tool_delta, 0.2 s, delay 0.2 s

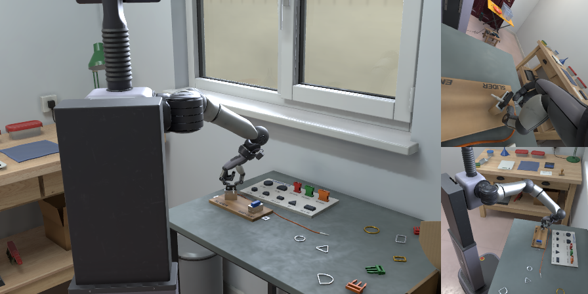R 25 684 1666, 0 99 -13, -100 0 1, 6, tips 15 26 90, 15 53 92, 6 36 62, -8 34 55. Base. Camera 742, -1 31 95, 100 2 0

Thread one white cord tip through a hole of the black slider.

R510499485501475501499t500499500i500500500m500500500r500500499 B500500500
